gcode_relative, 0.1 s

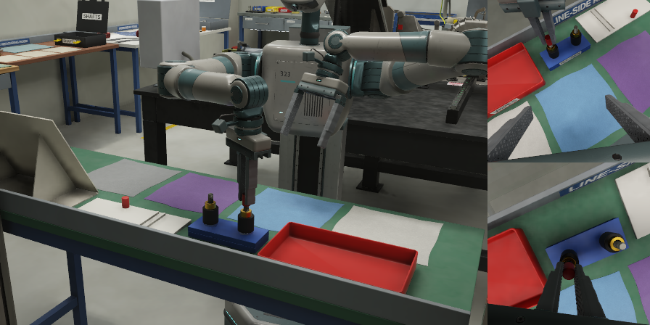R 697 1 123, 0 0 -100, -64 -77 1, 20. L 483 87 226, 38 -24 -89, -53 -85 0, 128. Base. Camera 1837 370 645, -89 -30 -34, -32 95 1

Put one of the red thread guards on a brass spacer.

T1 G91 G1 X-0.2 Y0.1 Z-2.4 A0.0 B0.0 C0.0 S0.0
